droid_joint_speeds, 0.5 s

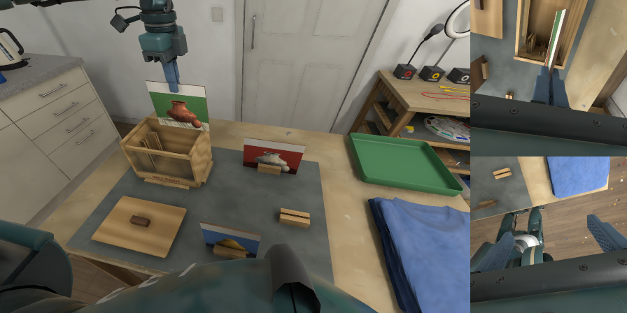R joints 9 140 26 98 -31 108 -153, 284 -304 514, 0 0 -100, 0 -100 0, 110. L joints 127 37 -123 76 -60 90 -60, 530 269 314, 0 0 -100, 100 0 0, 3. Torso joints 453. Base. Head 13 45. Camera 109 18 524, 69 15 -70, 22 -98 0

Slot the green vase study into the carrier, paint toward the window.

[0.00, 0.00, 0.00, 0.00, 0.00, 0.00, 0.00, 0.00, -0.08, 0.05, -0.02, -0.33, -0.06, 0.08, -0.34, 1.00, 0.000, 0.000, 0.000, 0.000, 0.00, 0.00]
